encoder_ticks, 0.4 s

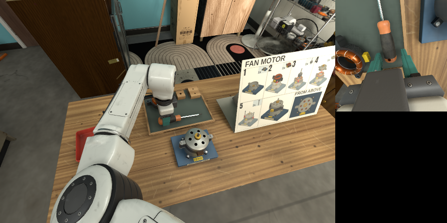R joints -59 67 91 79 -68 -85 67, 833 127 55, 1 0 -100, -100 -3 -1, 46. Torso joints 488. Base. Head -12 56. Camera 512 181 577, 55 -11 -83, -20 -98 0
1376,2811,3083,2948,1280,1086,2808,46,488,0,0,2048,1915,2682

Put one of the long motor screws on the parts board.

1296,2853,3081,3147,1243,1007,2709,46,489,0,0,2048,1916,2682
